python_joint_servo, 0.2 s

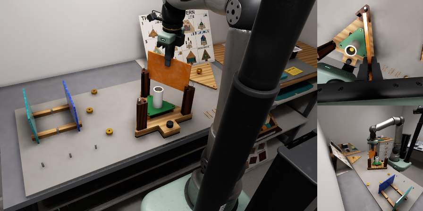R joints 9 2 0 105 0 72 -38, 443 -62 234, 0 0 -100, 50 -87 0, 6. Torso joints 462. Base. Camera -210 366 660, 66 -40 -63, -48 -88 6
arm.servo_j([0.151, 0.041, -0.001, 1.838, 0.000, 1.263, -0.671])
arm.gripper.move(0.006)
torso.move(0.462)
base.move(0.000, 0.000, 0.000)

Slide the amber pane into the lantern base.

arm.servo_j([0.150, 0.064, -0.002, 1.910, 0.000, 1.169, -0.671])
arm.gripper.move(0.000)
